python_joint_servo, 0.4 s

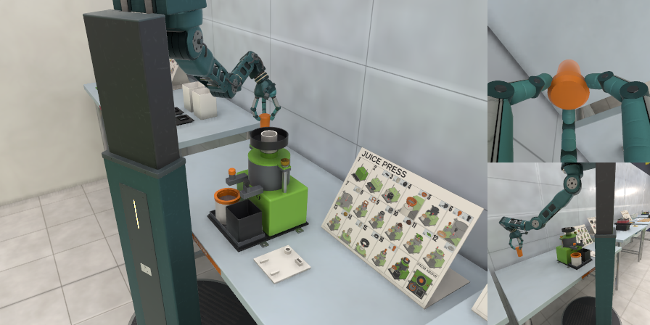R joints -14 46 57 -41 -104 -94, 607 55 201, 0 0 -100, -13 99 0, 47, tips 0 -32 152, 27 16 152, -28 16 152. Torso joints 705. Base. Camera -806 -859 860, 71 52 -46, 58 -81 -2
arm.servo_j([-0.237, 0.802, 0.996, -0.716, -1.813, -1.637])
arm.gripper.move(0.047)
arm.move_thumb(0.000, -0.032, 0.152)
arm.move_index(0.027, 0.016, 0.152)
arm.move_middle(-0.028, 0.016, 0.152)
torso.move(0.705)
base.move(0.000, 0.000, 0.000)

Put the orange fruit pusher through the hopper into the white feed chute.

arm.servo_j([-0.184, 1.048, 0.876, -0.732, -1.861, -1.782])
arm.gripper.move(0.032)
arm.move_thumb(0.000, -0.012, 0.144)
arm.move_index(0.003, 0.003, 0.141)
arm.move_middle(-0.003, 0.002, 0.140)
